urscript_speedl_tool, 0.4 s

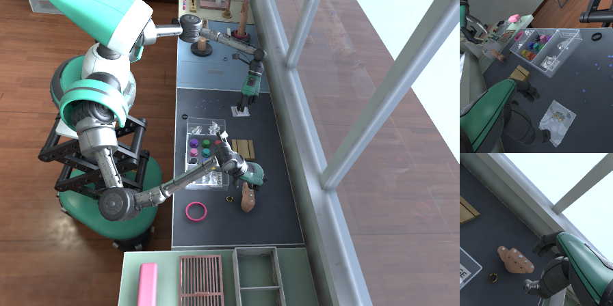R 184 901 589, 0 100 1, 97 0 25, 54, tips 15 12 124, 24 81 125, 7 81 125, -10 40 67, -21 39 60. L 202 1000 1084, 0 100 -1, 28 1 96, 63, tips 15 -8 125, 24 -86 126, 7 -86 125, -10 -40 66, -21 -39 60. Base. Camera 1827, 11 78 62, 99 -14 0

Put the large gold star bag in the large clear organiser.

speedl(in_tool([0.000, 0.000, 0.000, 0.00, 0.00, 0.00]), a=5) # right
rq_move(113) # right
set_thumb([0.000, 0.000, 0.000]) # right
set_index([0.000, 0.000, 0.000]) # right
set_middle([0.000, 0.000, 0.000]) # right
set_ring([0.000, 0.000, 0.000]) # right
set_little([0.000, 0.000, 0.000]) # right
speedl(in_tool([0.012, 0.025, 0.075, 0.00, 0.00, 0.12]), a=5) # left
rq_move(88) # left
set_thumb([0.000, 0.000, 0.000]) # left
set_index([0.000, 0.000, 0.000]) # left
set_middle([0.000, 0.000, 0.000]) # left
set_ring([0.000, 0.000, 0.000]) # left
set_little([0.000, 0.000, 0.000]) # left
set_base([0.000, 0.000, 0.000])
